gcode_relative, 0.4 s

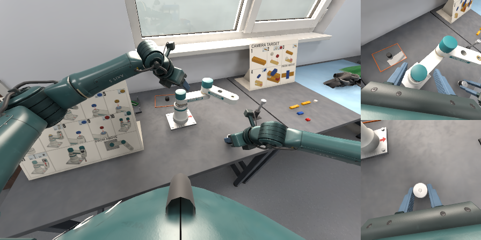R 452 -226 35, 53 18 -83, 32 -95 0, 33. L 602 2 218, 54 -39 -74, -59 -81 -1, 67. Base. Head 0 45. Camera 110 0 496, 71 0 -71, 0 -100 0

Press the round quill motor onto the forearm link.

T1 G91 G1 X0.0 Y-0.2 Z14.0 A0.0 B0.0 C0.0 S22.5
T2 G91 G1 X-4.8 Y-3.9 Z16.6 A1.0 B1.5 C-0.5 S66.7
